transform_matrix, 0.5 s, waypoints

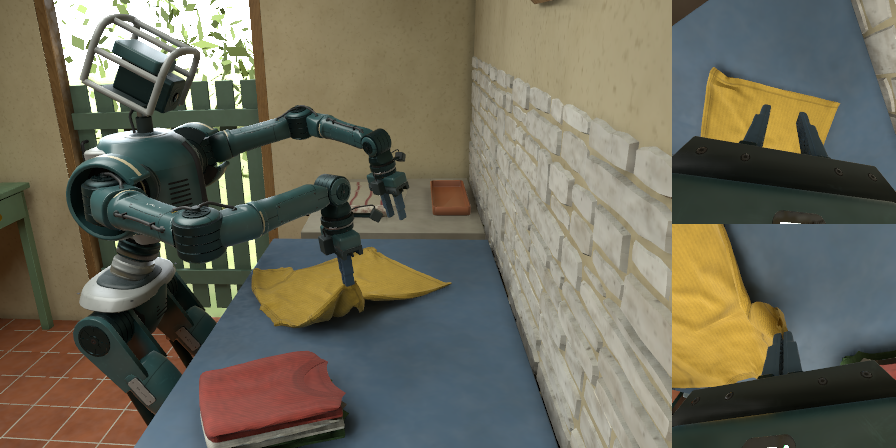R 535 -134 933, 11 7 -99, 57 -82 1, 2. L 606 233 967, 22 13 -97, 74 -67 8, 37. Base. Camera 748 -1255 1449, -19 93 -32, 98 19 -4
right matrix: 0.815 0.569 0.113 0.535 0.564 -0.823 0.071 -0.134 0.133 0.005 -0.991 0.933; gripper: 0.002
left matrix: 0.633 0.742 0.223 0.606 0.734 -0.666 0.131 0.233 0.246 0.081 -0.966 0.967; gripper: 0.037
base: 0.000 0.000 0.000

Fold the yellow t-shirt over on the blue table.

right matrix: 0.760 0.641 0.109 0.547 0.636 -0.768 0.079 -0.072 0.134 0.009 -0.991 0.933; gripper: 0.004
left matrix: 0.557 0.805 0.206 0.582 0.794 -0.588 0.151 0.299 0.243 0.080 -0.967 0.967
base: -0.002 -0.007 -0.093
